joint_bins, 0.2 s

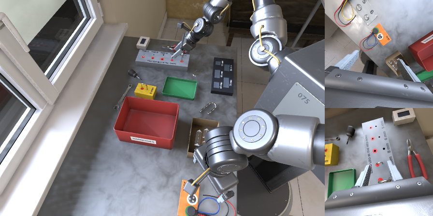R joints 42 130 -99 128 -1 -21 -65, 193 -689 96, 48 -38 -79, -61 -79 0, 48. L joints 144 -9 -132 100 -29 44 -156, 457 -17 258, 0 0 -100, 0 -100 0, 110. Torso joints 652. Camera 623 72 846, -22 -51 -83, -90 44 -4

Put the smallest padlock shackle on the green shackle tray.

132 117 120 120 133 126 123 111 128 128 128 128 128 128 128 255 128
